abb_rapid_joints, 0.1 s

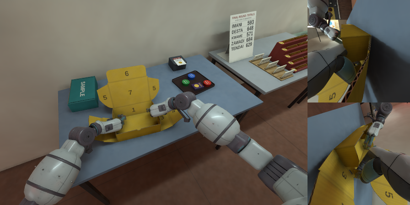R joints 34 35 -35 96 66 -49 -86, 700 -123 48, 63 7 -77, -11 99 -1, 0, tips 21 49 152, 26 65 153, 6 66 154. L joints 21 29 -27 100 54 -33 -95, 691 120 34, 84 -1 -54, 1 100 0, 27, tips 21 -34 153, 30 -81 154, 6 -82 154. Torso joints 549. Base. Head -10 47. Camera 131 -14 749, 67 -12 -73, -17 -98 0
T_ROB_R: MoveAbsJ [34.1,34.7,-35.3,96.0,65.9,-48.9,-86.3], vmax, fine, tool0;
T_ROB_R: g_MoveTo 0.0;
T_ROB_R: Set_thumb [20.8,48.6,152.2];
T_ROB_R: Set_index [26.1,65.1,153.0];
T_ROB_R: Set_middle [5.9,65.9,153.9];
T_ROB_L: MoveAbsJ [20.5,29.2,-26.6,100.2,54.4,-33.5,-95.5], vmax, fine, tool0;
T_ROB_L: g_MoveTo 27.3;
T_ROB_L: Set_thumb [21.4,-34.0,152.9];
T_ROB_L: Set_index [30.1,-81.4,154.4];
T_ROB_L: Set_middle [5.6,-82.2,154.4];
Set_torso [549.4];
Set_base [0.0,0.0,0.0];
Set_head [-10.0,47.0];

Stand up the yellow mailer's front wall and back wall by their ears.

T_ROB_R: MoveAbsJ [30.9,35.2,-34.8,97.1,64.8,-43.2,-90.2], vmax, fine, tool0;
T_ROB_R: Set_thumb [24.9,82.4,135.6];
T_ROB_R: Set_index [28.7,46.1,144.9];
T_ROB_R: Set_middle [6.8,53.1,146.6];
T_ROB_L: MoveAbsJ [20.4,29.4,-27.1,99.6,55.4,-31.6,-97.5], vmax, fine, tool0;
T_ROB_L: g_MoveTo 27.6;
T_ROB_L: Set_thumb [20.8,-34.2,152.9];
T_ROB_L: Set_index [30.2,-80.7,154.6];
T_ROB_L: Set_middle [6.5,-83.0,154.3];
